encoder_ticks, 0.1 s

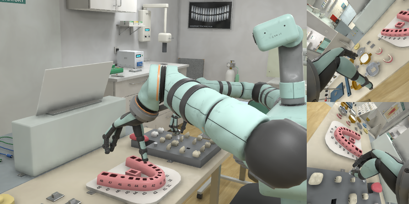R joints 66 77 -48 110 118 -69 6, 496 -210 134, 0 0 -100, 52 86 0, 9, tips 13 29 104, 19 48 104, 5 52 105. L joints 99 131 -67 137 124 -77 56, 348 370 267, 0 0 -100, -100 0 0, 81, tips 13 10 103, 18 -89 104, 3 -90 105. Torso joints 218. Base. Camera -63 947 556, 50 -84 -23, -86 -52 2
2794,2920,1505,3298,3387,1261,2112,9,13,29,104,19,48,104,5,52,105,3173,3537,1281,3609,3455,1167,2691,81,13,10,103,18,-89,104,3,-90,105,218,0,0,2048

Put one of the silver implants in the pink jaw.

2853,2818,1482,3255,3402,1210,2093,0,12,35,102,19,47,104,5,46,103,3174,3539,1281,3610,3457,1168,2689,81,13,10,103,18,-89,104,3,-90,105,218,0,0,2048
